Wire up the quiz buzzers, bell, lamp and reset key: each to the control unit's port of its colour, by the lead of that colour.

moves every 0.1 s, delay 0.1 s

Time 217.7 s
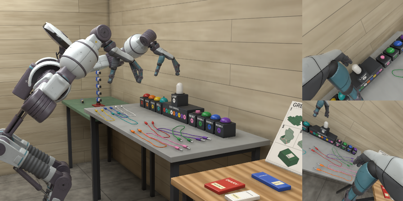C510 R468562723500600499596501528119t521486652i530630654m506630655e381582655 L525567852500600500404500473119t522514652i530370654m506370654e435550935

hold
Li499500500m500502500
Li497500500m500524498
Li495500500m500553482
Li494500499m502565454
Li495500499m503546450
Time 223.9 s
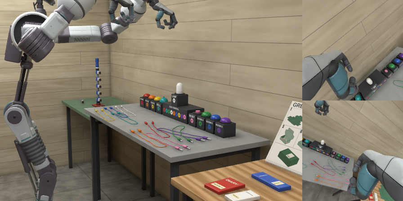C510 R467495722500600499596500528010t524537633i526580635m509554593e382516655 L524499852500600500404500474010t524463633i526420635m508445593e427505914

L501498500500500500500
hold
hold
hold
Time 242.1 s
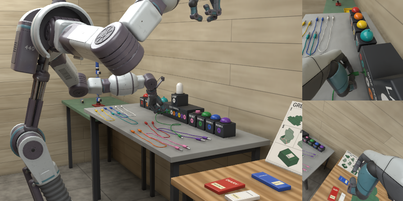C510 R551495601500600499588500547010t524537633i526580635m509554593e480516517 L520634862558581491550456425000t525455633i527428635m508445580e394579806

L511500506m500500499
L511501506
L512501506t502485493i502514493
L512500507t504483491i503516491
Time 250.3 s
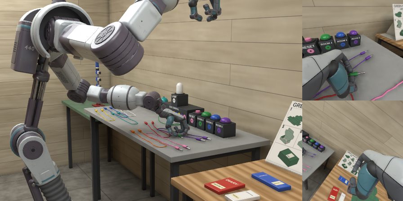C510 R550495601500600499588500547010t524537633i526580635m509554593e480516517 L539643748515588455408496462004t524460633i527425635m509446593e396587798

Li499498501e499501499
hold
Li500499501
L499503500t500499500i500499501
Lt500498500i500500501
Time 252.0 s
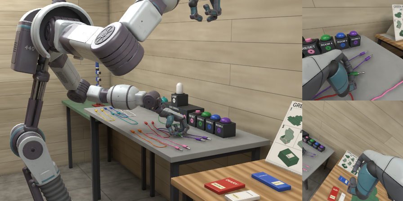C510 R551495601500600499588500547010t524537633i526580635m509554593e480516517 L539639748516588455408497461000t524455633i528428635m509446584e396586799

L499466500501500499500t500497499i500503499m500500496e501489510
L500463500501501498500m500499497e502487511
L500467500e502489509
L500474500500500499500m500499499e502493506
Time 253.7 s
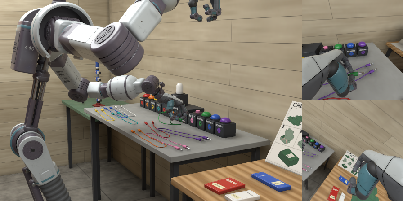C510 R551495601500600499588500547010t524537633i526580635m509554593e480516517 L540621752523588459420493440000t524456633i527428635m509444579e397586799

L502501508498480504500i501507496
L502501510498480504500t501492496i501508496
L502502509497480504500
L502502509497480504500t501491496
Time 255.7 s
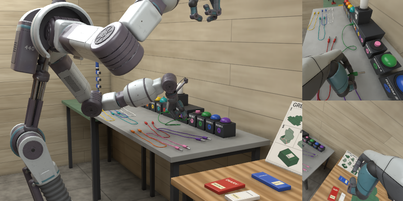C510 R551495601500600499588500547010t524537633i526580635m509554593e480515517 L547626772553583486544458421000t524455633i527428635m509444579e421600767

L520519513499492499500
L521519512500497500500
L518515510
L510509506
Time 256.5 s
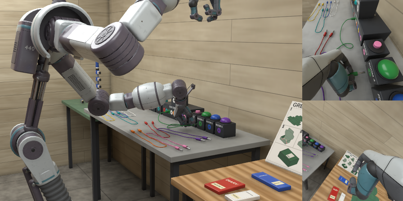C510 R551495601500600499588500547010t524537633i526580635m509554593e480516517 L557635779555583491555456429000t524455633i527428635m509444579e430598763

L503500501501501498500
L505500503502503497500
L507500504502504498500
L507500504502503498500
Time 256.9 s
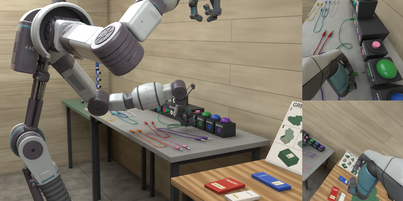C510 R551495601500600499588500547010t524537633i526580635m509554593e480516517 L559635780557581491551456426000t524456633i527428635m509444578e429598763

L507499503
L506500503
hold
hold
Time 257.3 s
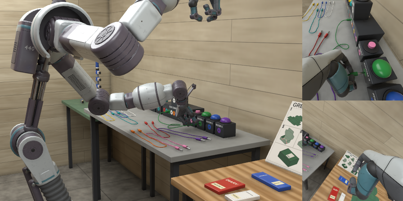C510 R551495601500600499588500547010t524537633i526580635m509554593e480516517 L561635781558581491550456425000t524456633i527428635m509444578e430597764

hold
L500500500
Lt500495498i501505498m500500501
Lt500491496i501508496m500500502
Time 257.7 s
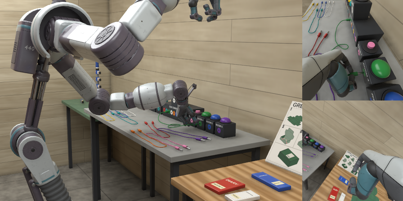C510 R551495601500600499588500547010t524537633i526580635m509554593e480516517 L562635782558581491550456425000t524456633i527428635m509444578e431597763

L501500500t501489495i502511495
L504500502t501489495i502511494m501500500e504496503
L508500504m500500499
L510500506i502511494
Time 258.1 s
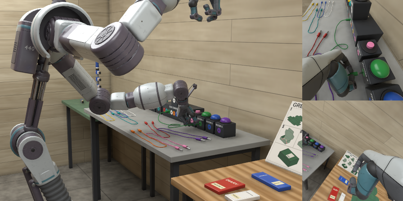C510 R551495601500600499588500547010t524537633i526580635m509554593e480516517 L563635782558581491550456425000t524455633i527428635m509445579e432595764

L511500506
L512499506t502486493i502514492
L512499506t503484492i503516491
L513500507t505482490i504518489
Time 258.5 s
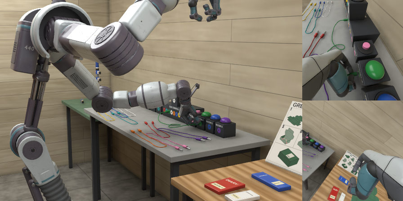C510 R550495601500600499588500547010t524537633i526580635m509554593e480516517 L567635784558581491550456425000t522455633i527428635m509445579e436593764

L513500506t505479489i504520488
L509500505t506477487i503523485
Lt507477487
hold
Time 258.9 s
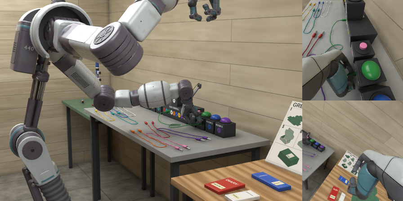C510 R550495600500600499588500547010t524537633i526580635m509554593e480516517 L569635785558581491550456425000t520454632i527428636m509445579e438592763

hold
L501500502
L497500499
L497500499
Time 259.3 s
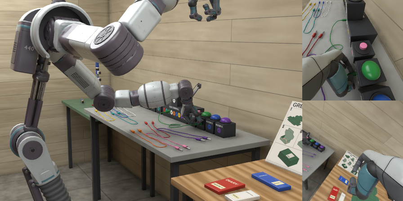C510 R551495601500600499588500547010t524537633i526580635m509554593e480516517 L569635785559581492550456425000t521454632i528428636m509445579e437592763

L497500499t505482490i503519488
Lt501494497i500507497
Lt499500500i500499500
Lt499501500
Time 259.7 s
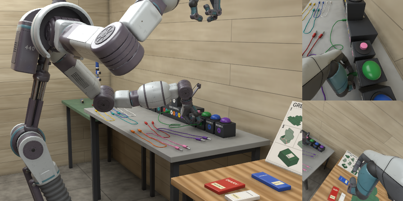C510 R551495601500600499588500547010t524537633i526580635m509554593e480516517 L568635785558581491549456425000t521454633i527427636m509445579e437593763

hold
Lt500501500i500499500
Lt500503499i500497500
Lt501507499i499493499m500501504
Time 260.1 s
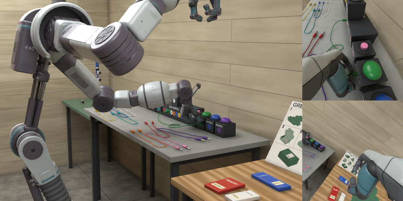C510 R551495601500600499588500547010t524537633i526580635m509554593e480516517 L568635785558581491549456425001t521457633i528425636m509445579e436593763

Lt502508500m500501508
Lt503505501i499497500m500502509
L500499500i499500500m500500508
L496493501t501500501m500500506
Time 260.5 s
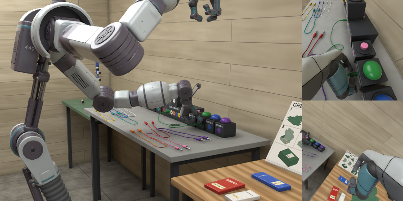C510 R551495601500600499588500547010t524537633i526580635m509554593e480516517 L568635785558581491549456425010t523464633i526420636m509447589e436593763

L491485502e493500509
L484481499502500501500
L478481494504500503500
L471482488505500504500
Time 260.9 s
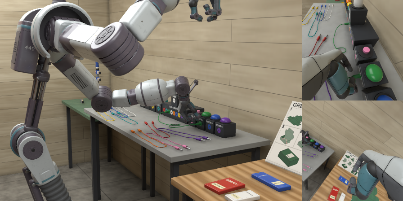C510 R551495601500600499588500547010t524537633i526580635m509554593e480516517 L562628784557582494550459424010t524464634i526420635m509446592e432594766

L468481485506500505500
L472484486506500504500e487505506
L480489490504500503500
L490495495502500502500m500499501
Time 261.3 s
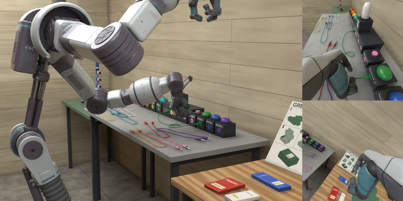C510 R551495601500600499588500547010t524537633i526580635m509554593e480516517 L551622780554584500552467421010t524464634i526420635m509446592e427596768

hold
hold
hold
L501500497501504501500
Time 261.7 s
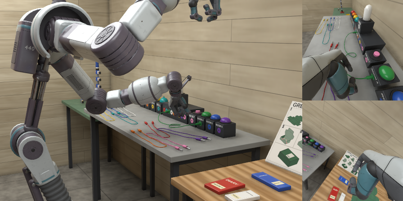C510 R551495601500600499588500547010t524537633i526580635m509554593e480516517 L550621779552585501552468421010t524464634i526420635m509445593e426597768

L502499494502509501500
L504499491503514501500
L505499489503517501500
L506499487504518501500
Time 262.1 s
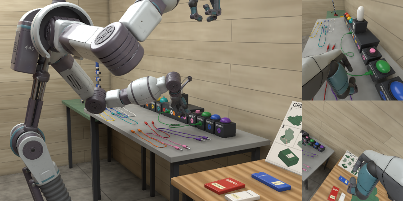C510 R551495601500600499588500547010t524537633i526580635m509554593e480516517 L551621776551586496541472413010t524464634i526420635m509445593e425596770

L506499486504519501500e494495514
L505499487504519501500e493494515
L505498488504519500500e493494514
L506498487504520500500
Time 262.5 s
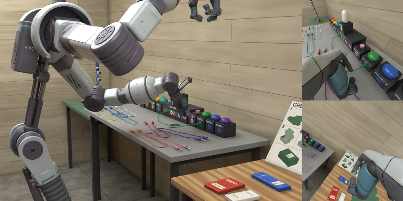C510 R551495601500600499588500547010t524537633i526580635m509554593e480516517 L553620769547587488513479403010t524464634i526420635m509445593e422594776

L506499487504520499500
L506499487504519499500
L506498487504519499500
L506498487504519498500e494493514
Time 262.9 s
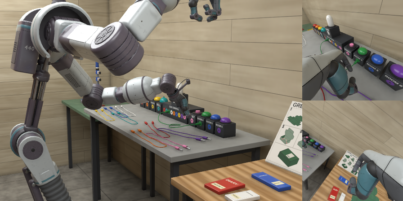C510 R551495601500600499588500547010t524537633i526580635m509554593e480516517 L556620763543588481485486402010t524464634i526420635m509445593e420592781

L506499487504519498500
L505499487503519498500
L506498487503520498500
L506499488503520497500
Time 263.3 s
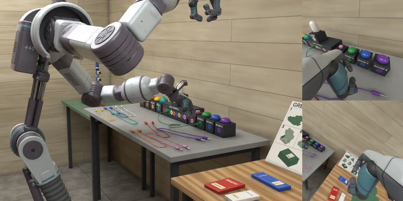C510 R551495601500600499588500547010t524537633i526580635m509554593e480516517 L558620758539589475459492409010t524464634i526420635m509445593e418589786

L506499487503519497500e495492513
L505499488502518497500e496491513
L506498489502517497500e496491512
L504499491501514497500
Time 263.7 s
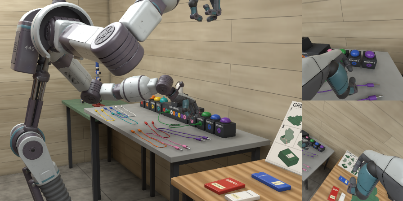C510 R551495601500600499588500547010t524537633i526580635m509554593e480516517 L560619752535589469436498423010t524464634i526420635m509445593e416586791

L503499494501510498500
L502500497500506499500
hold
hold
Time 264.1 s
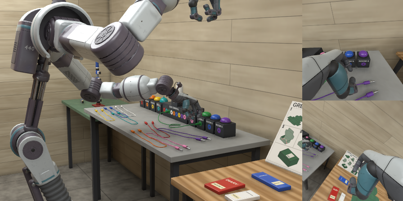C510 R551495601500600499588500547010t524537633i526580635m509554593e480516517 L561619750533588467429500430010t524464634i526420635m509445593e416584792

hold
L506504492498500502500
L513509484496500504500
L521517475494499506500
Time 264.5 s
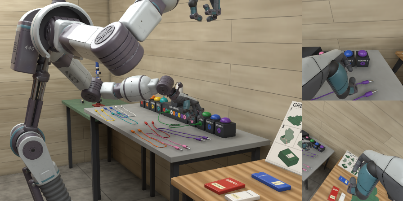C510 R550495601500600499588500547010t524537633i526580635m509554593e480516517 L563620748532588465429497430010t524464634i526420635m509445593e417585791

L524525474493499508500
L518534479494500506500e522504478
L510537490497500503500e509506485
L502533497e500508490
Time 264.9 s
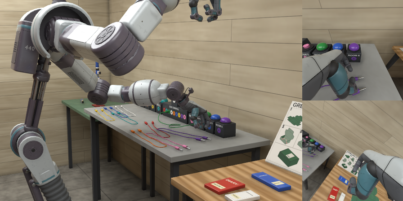C510 R551496601500600499588501547010t524537633i526580635m509554593e480515517 L571633738523587457430484431010t524464634i526420635m509445593e428587780

L500524500e498507493
L500517501e497505496
L499515500e498504496
L499510499e498503498
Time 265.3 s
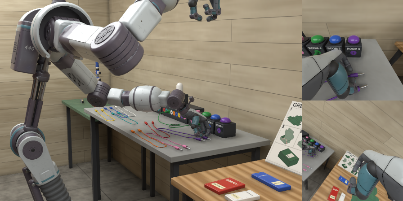C510 R550495601500600499588500547010t524537633i526580635m509554593e480516517 L571642738523587457430484430010t524464634i526420635m509445593e428589778

L500503500
Lt501500500
Lt501499500i500501501
Lt500499500
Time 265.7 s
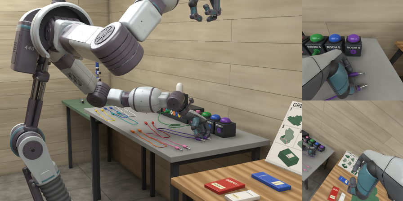C510 R550495601500600499588500547010t524537633i526580635m509554593e480516517 L571642738524587457430485430010t524463633i526421635m509445593e428589778

Lt500498499i500502500m500500499
Lt500494498i500505498m500501496
Lt501491497i501507497
Lt500492497i501507497m500500496
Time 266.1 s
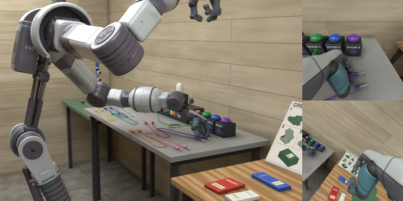C510 R550495601500600499588500547010t524537633i526580635m509554593e480516517 L571642738524587457430485430001t525458632i527426633m509446590e428589778

Lt500494498m500500496
Li501505499m500500496
Lm500500496
L503502502503500497500t500496499i501504499m500500496
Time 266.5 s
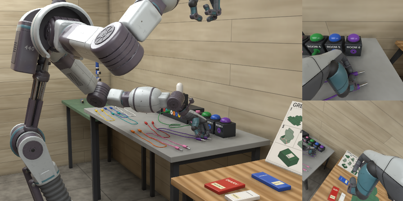C510 R551495601500600499588500547010t524537633i526580635m509554593e480516517 L571642738523587457430484430000t525456632i527427634m509446585e428589778

L506503505505500495500t499498500i500502500m500500496
L508503506506499494500t499499500i500501500m500500496
L507504505506499494500t499500500m500499498
L504504502504500496500t499498499i500503499m500499500
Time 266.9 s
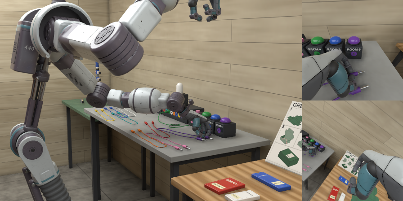C510 R550495601500600499588500547010t524537633i526580635m509554593e480516517 L574642741530588463430494429000t525456632i527427634m509446580e427590777

Lt500495498i501505497
L501499500t500494498i501506498m500499500
L500494500t500493498m500499499
L499485500501500499500i501507497m500500498
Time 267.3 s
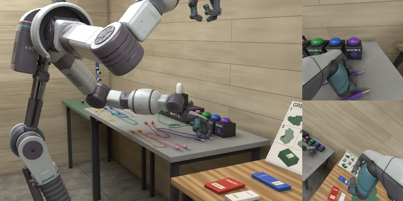C510 R550495601500600499588500547010t524537633i526580635m509554593e480516517 L574642741531588464429496429000t525456632i527428634m509444581e427591777

L497475499t500495499i501505498m500500498e498494508
L494468497501500499500t500498500i500503499e498493511
L492464496501500499500t500498499e498493511
L492467496501500499500i501503498e498494509
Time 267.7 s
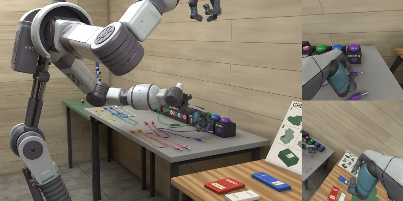C510 R551495601500600499588500547010t524537633i526580635m509554593e480516517 L572630740533588466429499429000t524456633i527428635m509444578e426588781

L494470496501500499500t501496498i501504497e499494508
L496479497t501495498i501505497
Lt501496499i501504498
Lt500498499i500503498
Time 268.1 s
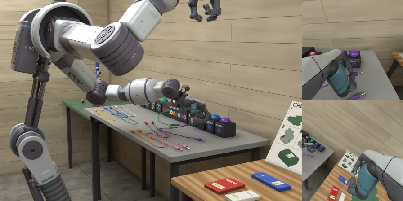C510 R551495601500600499588500547010t524537633i526580635m509554593e480516517 L570621739534588467429500429000t525456633i527428635m509444578e426587783

hold
hold
Lt501497499
hold
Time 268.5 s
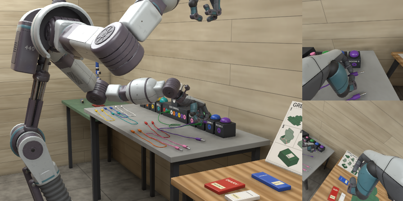C510 R551495601500600499588500547010t524537633i526580635m509554593e480516517 L570621739533588467429500429000t524456633i527428634m509444578e426587783

L500501500500498500500
L501502500499494501500
L502504500498490503500
L503505500497485504500
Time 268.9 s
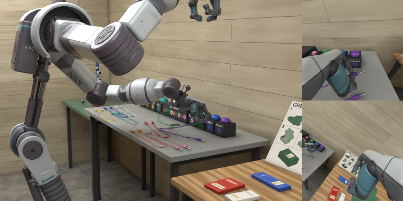C510 R550495601500600499588500547010t524537633i526580635m509554593e480516517 L570621739534588468435498424000t525456633i527428634m509444578e427588781

L503507500496483504500t500496499i501504498
L503508499495482504500t500495499i501505498e513506479
L504507500495481504500t500495498i501506497e514504479
L504506500495481503500t501494498i501507497e514504478
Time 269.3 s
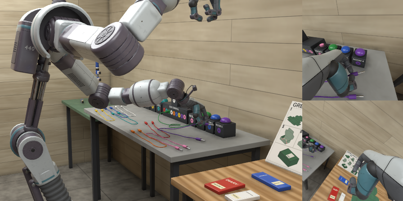C510 R551495601500600499588500547010t524537633i526580635m509554593e480516517 L572624739537588470453489412000t525456633i527428635m509444578e430590774

L503507500495481503500t501493497i501508496
L504507500495481503500t501492497i502509496
L504507499495481503500
L504507500495481502500
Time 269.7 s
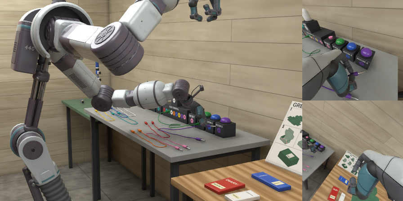C510 R551495601500600499588500547010t524537633i526580635m509554593e480515517 L574627740541587473479480404000t525456633i527428635m509444578e436592765

L503507500494482501500i501509495
L503507500494482501500e511501481
L503508500494481501500e512500481
L504506500494481500500e512499480
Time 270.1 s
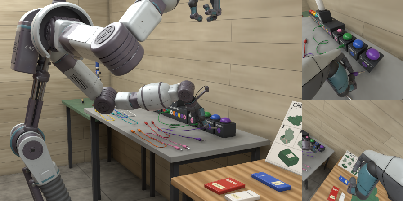C510 R551495601500600499588500547010t524537633i526580635m509554593e480516517 L575630740547585477509470405000t525456633i527428635m509444578e442594754

L503507500494482500500
L503507499494482499500
L502508500495482499500
L503507500495482499500e510497486
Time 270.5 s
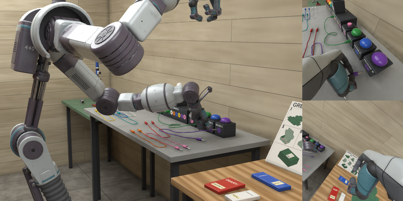C510 R551495601500600499588500547010t524537633i526580635m509554593e480515517 L577633740553583483532461414000t525456633i527428635m509444578e445594746

L503505500495484499500t501493497i502508496e510494494
L502504500496488499500t501494497i501507496e507494499
L501503500498493499500t501497498i501504497e504496500
hold
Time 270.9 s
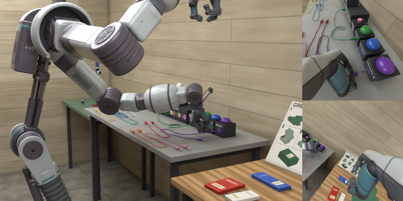C510 R551495601500600499588500547010t524537633i526580635m509554593e480515517 L578635741557581488546456423000t525456633i527428635m509444578e448592744

hold
hold
hold
L505501502499501501500e505495504
L508501504499503502500e509490508
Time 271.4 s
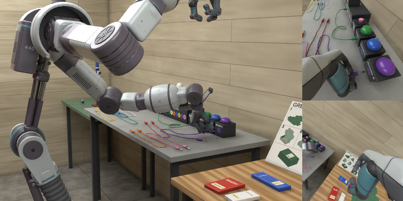C510 R551495601500600499588500547010t524537633i526580635m509554593e480516517 L578635741557581488547456423000t525456633i527428635m509444578e449591745

L510500505t500496499e510488509
L508500505e508489507
L505500503e505493505
Li501505498
